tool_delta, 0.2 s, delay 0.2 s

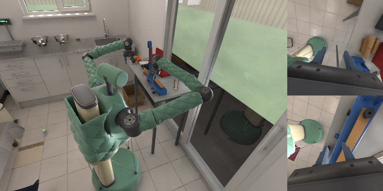R 109 762 1257, -10 99 7, 55 0 83, 43. L -140 693 1478, 0 100 -1, 93 0 37, 56. Base. Camera 885, 1 61 79, 100 -2 0

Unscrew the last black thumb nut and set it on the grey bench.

R536551499485513583500 L500500500500500500500 B500500500
